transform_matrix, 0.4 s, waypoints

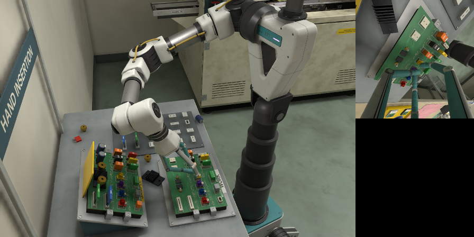R 389 90 74, -42 15 -90, -89 13 44, 25, tips 0 12 191, 19 11 200, -19 11 199. Base. Camera 757 748 892, -35 -71 -61, -89 45 -1
matrix: -0.184 -0.889 -0.419 0.389 -0.980 0.131 0.153 0.090 -0.081 0.438 -0.895 0.074; gripper: 0.025; thumb: 0.000 0.012 0.191; index: 0.019 0.011 0.200; middle: -0.019 0.011 0.199
base: 0.000 0.000 0.000

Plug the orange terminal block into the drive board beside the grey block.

matrix: 0.202 -0.952 -0.229 0.493 -0.971 -0.225 0.079 -0.065 -0.127 0.207 -0.970 0.095; gripper: 0.028; thumb: 0.000 0.016 0.188
